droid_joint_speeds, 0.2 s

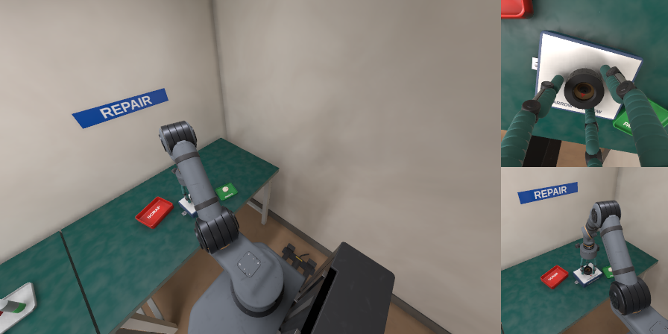R joints 2 16 44 100 -10 41 94, 587 -121 62, 0 0 -100, 85 -53 -1, 67. Torso joints 770. Camera -6 106 809, 48 -55 -69, -76 -65 0

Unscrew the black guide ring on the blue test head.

[-0.32, 0.44, 0.04, -0.11, -0.04, 0.10, 2.14, 0.47, 0.000]
